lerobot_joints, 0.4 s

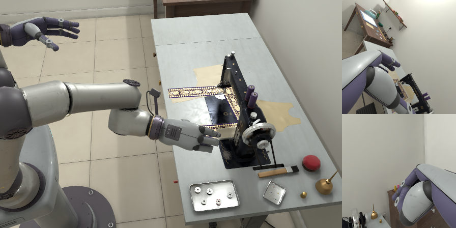R joints -7 17 110 54 -56 -16, 600 -367 1087, 82 -9 -57, 27 -82 51, 0, tips 24 48 89, 22 52 137, 6 36 99, -11 30 88. L joints -78 -9 130 98 -79 7, 296 60 1203, 78 -58 -21, -57 -81 12, 106, tips 17 12 136, 28 -115 137, 5 -116 138, -18 -116 134. Camera 305 -765 1736, 25 60 -76, 93 -37 1
{"right_j1.pos": -7.2, "right_j2.pos": 16.9, "right_j3.pos": 109.9, "right_j4.pos": 54.2, "right_j5.pos": -56.2, "right_j6.pos": -16.1, "right_grip.pos": 0, "right_thumb_x.pos": 23.6, "right_thumb_y.pos": 48.4, "right_thumb_z.pos": 88.6, "right_index_x.pos": 22.4, "right_index_y.pos": 52.0, "right_index_z.pos": 137.1, "right_middle_x.pos": 5.5, "right_middle_y.pos": 36.4, "right_middle_z.pos": 98.8, "right_ring_x.pos": -10.9, "right_ring_y.pos": 30.4, "right_ring_z.pos": 88.3, "left_j1.pos": -78.3, "left_j2.pos": -9.0, "left_j3.pos": 129.6, "left_j4.pos": 97.9, "left_j5.pos": -78.9, "left_j6.pos": 6.8, "left_grip.pos": 100, "left_thumb_x.pos": 16.5, "left_thumb_y.pos": 12.1, "left_thumb_z.pos": 135.8, "left_index_x.pos": 28.4, "left_index_y.pos": -114.9, "left_index_z.pos": 137.3, "left_middle_x.pos": 5.5, "left_middle_y.pos": -115.6, "left_middle_z.pos": 137.8, "left_ring_x.pos": -17.6, "left_ring_y.pos": -116.1, "left_ring_z.pos": 133.8}

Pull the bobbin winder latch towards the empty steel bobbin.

{"right_j1.pos": -8.4, "right_j2.pos": 26.1, "right_j3.pos": 101.8, "right_j4.pos": 49.8, "right_j5.pos": -57.1, "right_j6.pos": -29.3, "right_grip.pos": 0, "right_thumb_x.pos": 23.6, "right_thumb_y.pos": 48.5, "right_thumb_z.pos": 88.6, "right_index_x.pos": 22.8, "right_index_y.pos": 52.6, "right_index_z.pos": 137.4, "right_middle_x.pos": 5.5, "right_middle_y.pos": 36.1, "right_middle_z.pos": 99.1, "right_ring_x.pos": -11.0, "right_ring_y.pos": 30.3, "right_ring_z.pos": 88.1, "left_j1.pos": -78.3, "left_j2.pos": -9.0, "left_j3.pos": 129.6, "left_j4.pos": 97.9, "left_j5.pos": -78.8, "left_j6.pos": 6.8, "left_grip.pos": 100, "left_thumb_x.pos": 16.5, "left_thumb_y.pos": 12.1, "left_thumb_z.pos": 135.8, "left_index_x.pos": 28.4, "left_index_y.pos": -114.9, "left_index_z.pos": 137.3, "left_middle_x.pos": 5.5, "left_middle_y.pos": -115.6, "left_middle_z.pos": 137.8, "left_ring_x.pos": -17.6, "left_ring_y.pos": -116.1, "left_ring_z.pos": 133.8}
